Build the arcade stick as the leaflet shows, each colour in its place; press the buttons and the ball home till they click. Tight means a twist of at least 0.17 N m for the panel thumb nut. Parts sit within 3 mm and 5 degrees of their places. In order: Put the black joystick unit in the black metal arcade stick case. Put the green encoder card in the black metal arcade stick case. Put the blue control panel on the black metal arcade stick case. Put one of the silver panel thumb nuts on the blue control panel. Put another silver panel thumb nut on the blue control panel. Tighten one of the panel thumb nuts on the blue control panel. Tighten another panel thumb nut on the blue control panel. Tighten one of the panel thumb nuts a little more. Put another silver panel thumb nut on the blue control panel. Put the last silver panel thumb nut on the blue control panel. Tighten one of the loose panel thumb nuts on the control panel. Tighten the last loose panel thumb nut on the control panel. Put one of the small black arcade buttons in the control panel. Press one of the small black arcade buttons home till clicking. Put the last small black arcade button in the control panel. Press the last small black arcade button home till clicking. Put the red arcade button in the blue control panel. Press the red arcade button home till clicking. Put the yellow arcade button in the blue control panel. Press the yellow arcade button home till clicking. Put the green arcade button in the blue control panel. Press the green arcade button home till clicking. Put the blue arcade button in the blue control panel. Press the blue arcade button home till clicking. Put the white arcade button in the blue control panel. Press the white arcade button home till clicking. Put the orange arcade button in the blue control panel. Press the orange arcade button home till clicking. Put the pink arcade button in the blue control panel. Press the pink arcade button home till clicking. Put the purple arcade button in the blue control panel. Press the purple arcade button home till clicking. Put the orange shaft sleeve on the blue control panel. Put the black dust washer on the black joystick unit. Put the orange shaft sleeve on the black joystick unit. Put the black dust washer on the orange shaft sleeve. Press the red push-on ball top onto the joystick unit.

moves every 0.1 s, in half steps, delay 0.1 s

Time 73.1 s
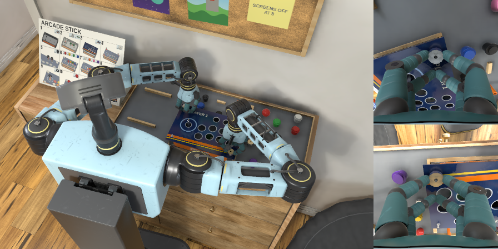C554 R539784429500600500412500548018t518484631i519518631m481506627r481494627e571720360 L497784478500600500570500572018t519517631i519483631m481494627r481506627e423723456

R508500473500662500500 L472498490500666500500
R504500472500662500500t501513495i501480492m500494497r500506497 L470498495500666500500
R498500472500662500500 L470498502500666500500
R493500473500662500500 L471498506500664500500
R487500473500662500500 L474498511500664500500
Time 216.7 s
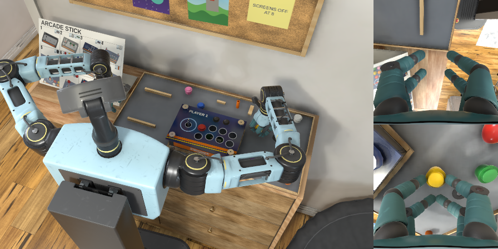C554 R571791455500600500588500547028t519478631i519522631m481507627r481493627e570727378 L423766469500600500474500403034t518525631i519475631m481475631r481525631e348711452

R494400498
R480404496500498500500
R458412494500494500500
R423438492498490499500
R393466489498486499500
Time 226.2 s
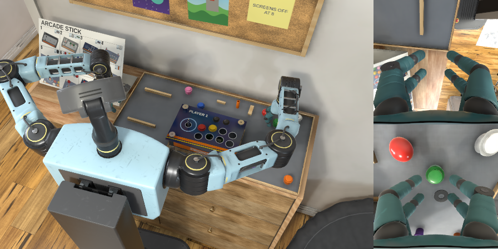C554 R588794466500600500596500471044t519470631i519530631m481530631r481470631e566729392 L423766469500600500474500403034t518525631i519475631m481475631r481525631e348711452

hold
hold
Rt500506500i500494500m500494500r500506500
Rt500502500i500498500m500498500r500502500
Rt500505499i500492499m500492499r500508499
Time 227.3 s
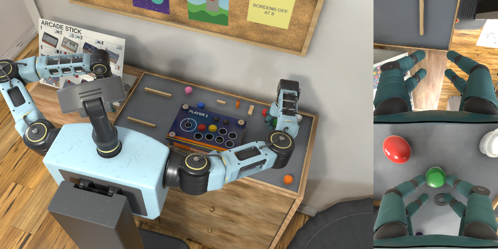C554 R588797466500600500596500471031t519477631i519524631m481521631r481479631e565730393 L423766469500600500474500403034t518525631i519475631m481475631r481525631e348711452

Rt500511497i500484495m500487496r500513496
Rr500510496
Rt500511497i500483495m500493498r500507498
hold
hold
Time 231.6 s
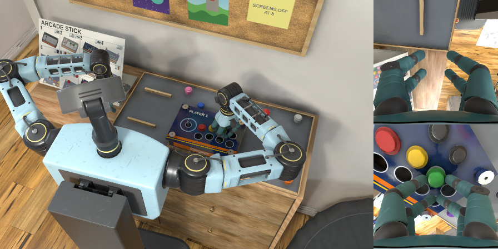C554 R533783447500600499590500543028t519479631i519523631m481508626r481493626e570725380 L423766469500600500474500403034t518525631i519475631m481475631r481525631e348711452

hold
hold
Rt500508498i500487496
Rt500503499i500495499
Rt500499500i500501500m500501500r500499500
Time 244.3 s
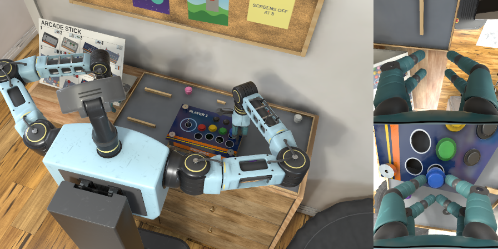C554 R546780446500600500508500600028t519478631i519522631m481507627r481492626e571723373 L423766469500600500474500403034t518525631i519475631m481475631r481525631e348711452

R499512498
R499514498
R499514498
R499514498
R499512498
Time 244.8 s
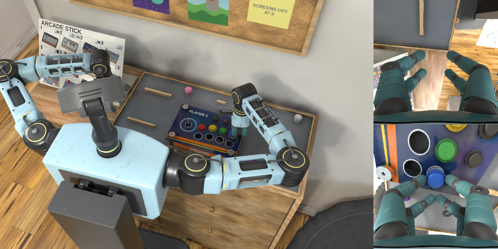C554 R545782446500600500508500600028t519478631i519522631m481507627r481492626e571724374 L423766469500600500474500403034t518525631i519475631m481475631r481525631e348711452

hold
hold
hold
hold
Rt500506499i500489497
Rt500501500i500498500
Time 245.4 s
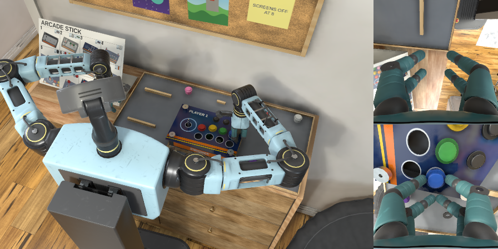C554 R545784446500600500508500600028t519478631i519522631m481507627r481492626e571724374 L423766469500600500474500403034t518525631i519475631m481475631r481525631e348711452

Rt500498500i500502500m500502500r500498500
Rt500497500i500504500m500504501r500496501
Rt500493500i500507500m500512502r500488502
Ri500506499m500515503r500486503
Rt500498500i500502499m500514503r500486503
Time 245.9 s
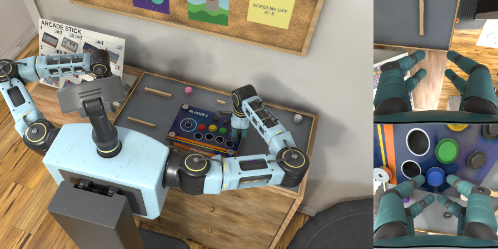C554 R545784446500600500508500600036t519474631i519526632m481512628r481488627e571724374 L423766469500600500474500403034t518525631i519475631m481475631r481525631e348711452

Rm500510502r500490502
R499496498i500498499m500503501r500497501
R501488498t500504499i500493499m500495499r500505500
R501482496t500508500i500493501m500493501r500507501
Rt500512500i500489501m500490501r500510501
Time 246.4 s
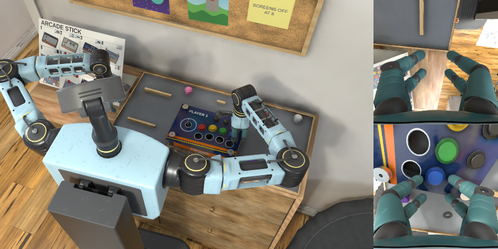C554 R545784446500600500508500600038t519472631i519527630m481524630r481476630e571724374 L423766469500600500474500403034t518525631i519475631m481475631r481525631e348711452

R499490496t500511500i500490501m500491501r500509501
Rt500505500i500490500m500495500r500504500
Rt500505500i500494500m500496500r500504500
Rt500502500i500497499m500497499r500503499
Rt500505498i500493497m500491497r500509497
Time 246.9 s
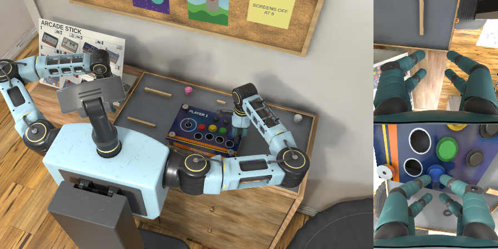C554 R546782446500600500508500600012t519485631i519513631m481513631r481486631e571724373 L423766469500600500474500403034t518525631i519475631m481475631r481525631e348711452

Rt500501500i500498500m500499500r500501500
Rt500503499i500494498m500495498r500504498
R498504499t500503501i500498501m500498501r500502501
R498508499i500497501m500498501r500502501
R498512499t500503501m500498502
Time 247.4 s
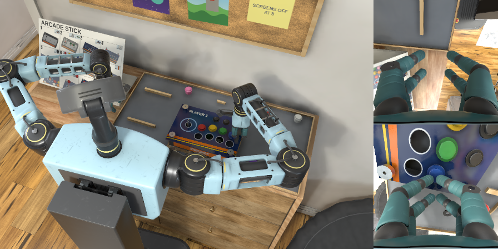C554 R546782446500600500508500600002t519490630i519508630m481507630r481492629e571724373 L423766469500600500474500403034t518525631i519475631m481475631r481525631e348711452

R499514498t500504500i500497501m500497501r500503501
Rt500505500r500504500
Rt500504498i500495498m500495497r500505498
Rt500508496i500489495m500488494r500511495
Rt500511495i500484492m500483492r500516492
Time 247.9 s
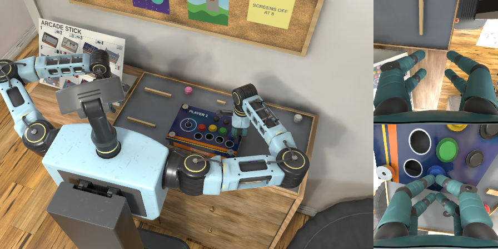C554 R545782446500600500508500600000t518492632i519507631m481506632r481493632e571724373 L422766469500600500474500403034t518525631i519475631m481475631r481525631e348711452

Rm500484492
Ri500487494
R499504502i500488494m500486493r500514493
R499486502t500505498i500494497m500493496r500508496
R505464504501500498500t500495500i500507500m500506499r500495499
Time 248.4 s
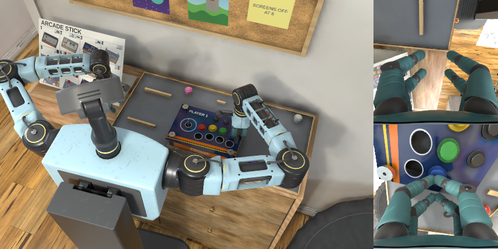C554 R545782445500600500508500600000t518493630i519504630m481505631r481494631e571724374 L422766469500600500474500403034t518525631i519475631m481475631r481525631e348711452

R520438510502496494500t500479500i500524501m500523500r500478500
R541432516503490490500t500478500i500525501m500524500r500477500
R575456528503482484500t500484500i500519501
R603488541504476480500r500491500
R623514551505472476500
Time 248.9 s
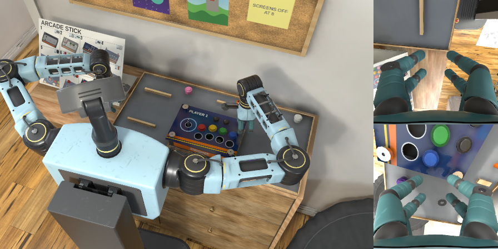C554 R552774449504600501502499600040t518471631i519528631m481528631r481472631e571722374 L422766469500600500474500403034t518525631i519475631m481475631r481525631e348711452

R631526557505470474500m500501500e496502526
R635530558506470473500e495502532
R636530557506468473500e494500534
R634530556507468471500
R636530557507468471500
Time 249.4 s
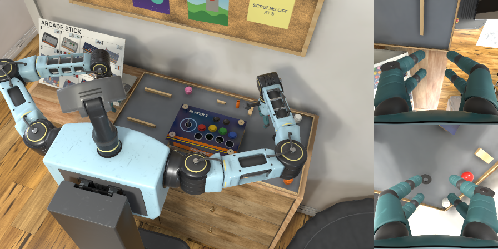C554 R578779460518598506482497598043t518471631i519530631m481530631r481470631e570723379 L423766469500600500474500403034t518525631i519475631m481475631r481525631e348711452

R636530557507468471500
R636532557507468471500
R634530556508468471500
R625528551508470473500
R603522541507476477500
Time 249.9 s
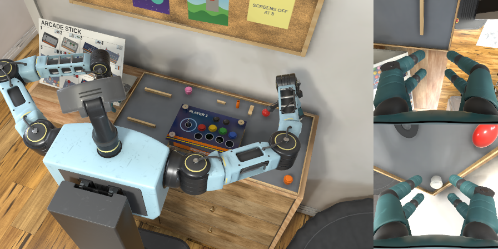C554 R604785472532594515462498593043t518470631i519530631m481530631r481470631e567725388 L423766469500600500474500403034t518525631i519475631m481475631r481525631e348711452

R575516528505482483500
R544508515
hold
R506500502
hold
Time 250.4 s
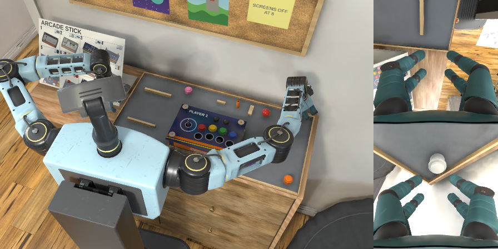C554 R616787477538590520453500588043t518470631i519530631m481530631r481470631e564728396 L423766469500600500474500403034t518525631i519475631m481475631r481525631e348711452

hold
hold
R496516501
R495532503
R495542503
R496540501
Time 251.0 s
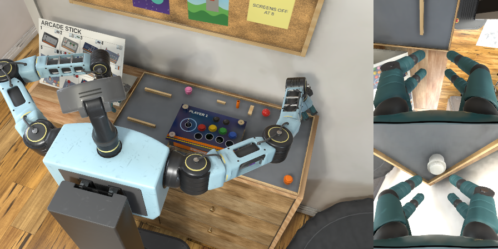C554 R616789477538590520453500588043t518470631i519530631m481530631r481470631e564728397 L423766469500600500474500403034t518525631i519475631m481475631r481525631e348711452

R496528499
hold
hold
Rt500505500i500494500m500494500r500506500
Rt500501501i500498500m500498500r500502500
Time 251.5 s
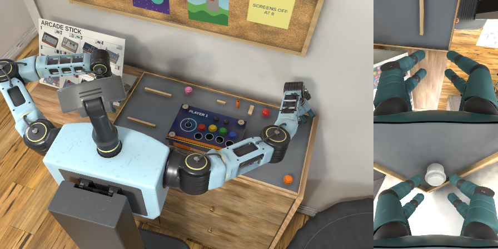C554 R616795478538590520453500588043t518470631i519530631m481530631r481470631e563731398 L423766469500600500474500403034t518525631i519475631m481475631r481525631e348711452

Rt500504500i500492499m500493499r500508499
Rt500505500i500495500m500495500r500505500
Ri500495500r500505500
Rt500505500i500496500m500496500r500504500
Rt500499500i500501500m500496500r500504500
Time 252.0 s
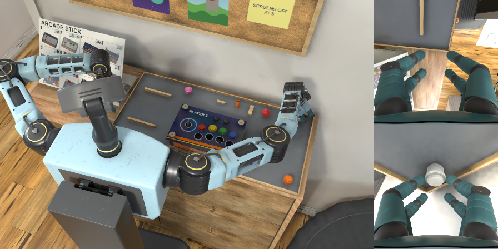C554 R616795478538590520453500588031t518476631i519523631m481523631r481478631e563731398 L423766469500600500474500403034t518525631i519475631m481475631r481525631e348711452

Rt500503499i500495499m500497499r500504499
Rt500506498i500489497m500492498r500508497
Rt500510497i500483495m500488496r500513495
Rr500511496
Rt500511497m500492497
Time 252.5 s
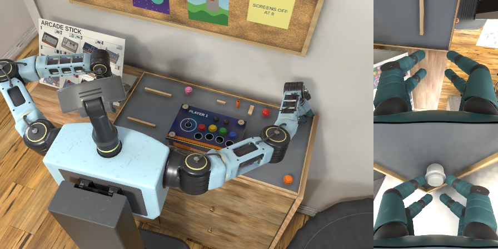C554 R616795478538590521453500588028t518477631i519522631m481513628r481489628e563731398 L423766469500600500474500403034t518525631i519475631m481475631r481525631e348711452

Ri500484495
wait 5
R496496499
hold
hold
R495480496
R487464494
R460446486
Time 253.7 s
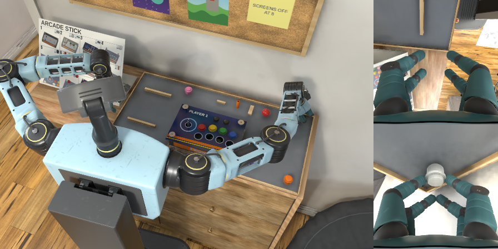C554 R616795478538590520453500588028t518478631i519522631m481508626r481493626e563731398 L423766469500600500474500403034t518525631i519475631m481475631r481525631e348711452

R428438477
R399438468e529468431
R378444462500498500500e525470436
R368450459
R364454460
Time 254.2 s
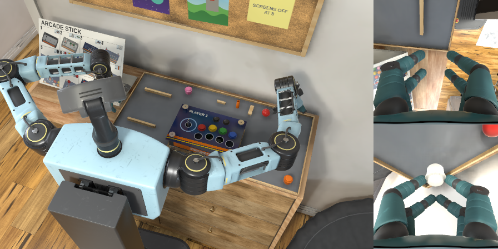C554 R603784474539589521453500588028t518478631i519522631m481508626r481493626e568725387 L423766469500600500475500403034t518525631i519475631m481475631r481525631e348711452

R364456460
R364454460499498502500
R362454459
R362454459
R362454459
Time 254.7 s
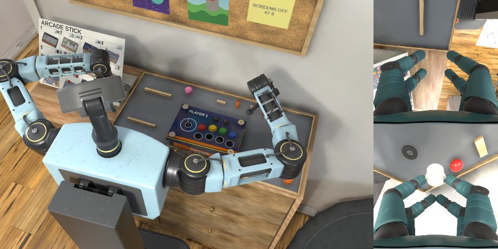C554 R578775467539589522452500588028t518478631i519522631m481508626r481493626e570723379 L423766469500600500474500403034t518525631i519475631m481475631r481525631e348711452

R364454460498498501500
R364454460e496486528
R364454460e493486538
R364454460e489482545
R364454458
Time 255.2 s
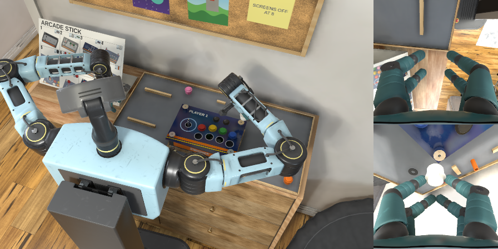C554 R552767460539589522451500587028t518478631i519522631m481508626r481493626e570721381 L423766469500600500474500403034t518525631i519475631m481475631r481525631e348710452

R364454458498498501500
R362454457
R364456460e463460585
R366464460e457436583
R387502465e456436571
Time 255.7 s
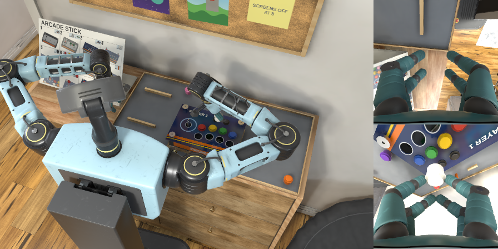C554 R526758452538590523450500587028t518478631i519522631m481508626r481493626e566717394 L423766469500600500474500403034t518525631i519475631m481475631r481525631e348711452

R414548473e465464556
R447594480e476502541
R474616488499498502500
R490608493499498502500
R497586495
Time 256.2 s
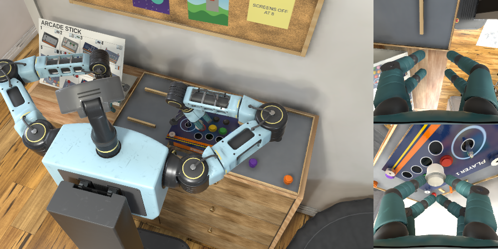C554 R510767448539589522450500587028t518478631i519522631m481508626r481493626e559712405 L422766469500600500474500403034t518525631i519475631m481475631r481525631e348711452

R499554496
hold
hold
R499502498
hold
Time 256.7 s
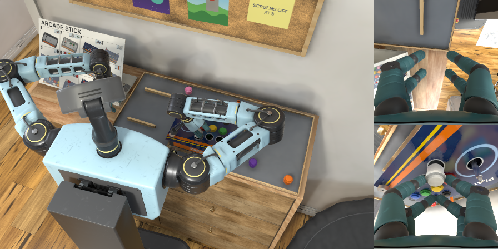C554 R510778448538590522449500586028t518478631i519522631m481508626r481493626e559717406 L422766469500600500474500403034t518525631i519475631m481475631r481525631e348711452

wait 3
R501500498
hold
hold
R502500499
R502502501
R500506500
R500510500
R499512498
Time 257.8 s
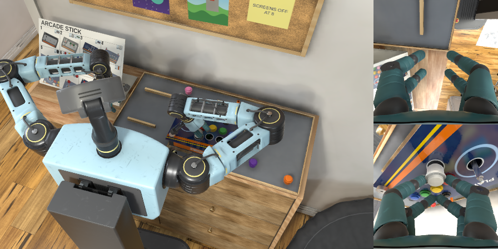C554 R510779448538590522449500586028t518478631i519522631m481508626r481493626e559717406 L423766469500600500474500403034t518525631i519475631m481475631r481525631e348711452

R501514498
R501514498
R501516498
hold
R499508498
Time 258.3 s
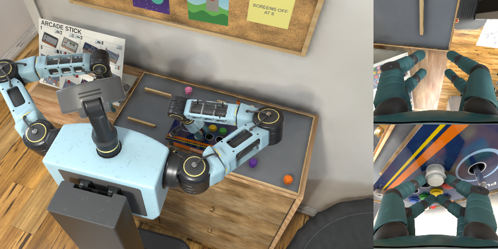C554 R510782448538590522449500586028t518478631i519522631m481508626r481493626e559718406 L422766469500600500474500403034t518525631i519475631m481475631r481525631e348711452

hold
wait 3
Rt500509498
Rt500504499i500492498m500499500
Rt500499500i500501500m500501500r500499500
Rt500498500i500503500m500503500r500497500
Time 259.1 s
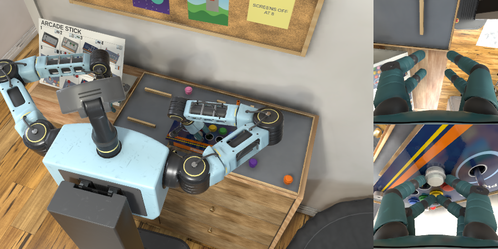C554 R510782448538590522449500586029t518477631i519522631m481508627r481493626e558719406 L422766469500600500474500403034t518525631i519475631m481475631r481525631e348711452

Rt500496500i500504500m500505501r500495501
Rt500494500i500506500m500513502r500487502
Ri500504500m500514503r500485503
Rt500499500i500502500m500513503r500486503
Ri500498500m500508503r500492503
